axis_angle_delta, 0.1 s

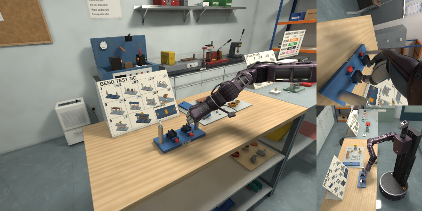R 593 46 98, 47 -30 -83, 54 84 1, 15, tips 13 20 104, 13 59 105, 5 36 63, -8 34 56, -18 33 50. Base. Camera 422 622 472, 46 -78 -43, -87 -49 -6

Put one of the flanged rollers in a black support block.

position: 0.0 0.1 0.0; rotation: -0.82 0.58 -0.04 0.2; gripper: 1.6; thumb: 0.0 0.0 0.0; index: 0.0 0.0 0.0; middle: 0.0 0.0 0.0; ring: 0.0 0.0 0.0; little: 0.0 0.0 0.0
base: 1.5 2.0 -1.9
